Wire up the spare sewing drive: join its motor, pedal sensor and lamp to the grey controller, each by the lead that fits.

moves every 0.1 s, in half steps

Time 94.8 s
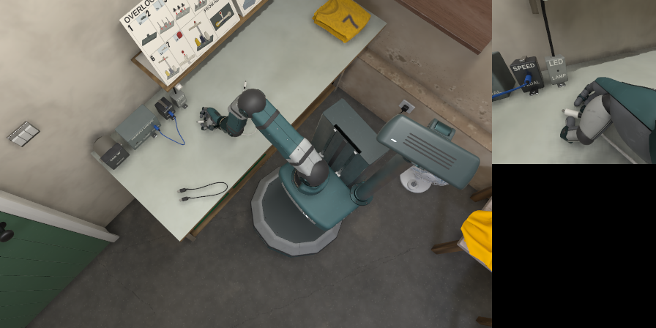C573 R438896428429569492488500599015t517526606i517568607m506544574e498777390

hold
hold
Rt500505500i500496500
hold
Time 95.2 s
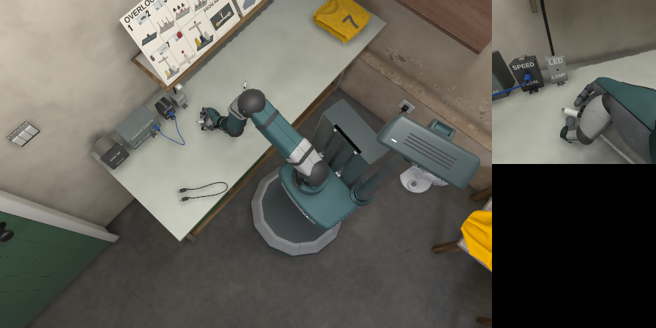C573 R438897428428569492488500599015t518526606i517567607m506544574e498778390

Ri500496501
Ri501496501
Ri501496500
R500502498t500502500i501495500
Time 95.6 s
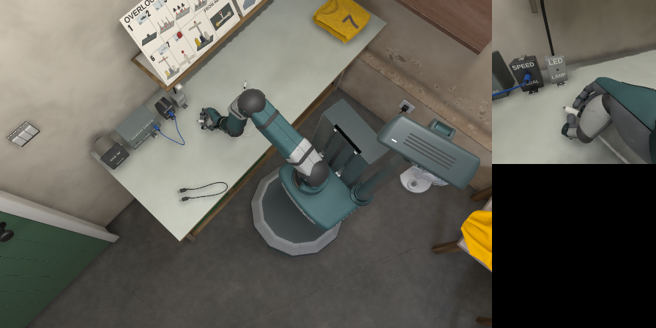C573 R438897428429569492488500599008t518531606i518562608m506544574e498778390

Rt500503500i500495500
Rt500503500i500495500
Rt500499500i499500500
Rt500501498i500498498m500500499
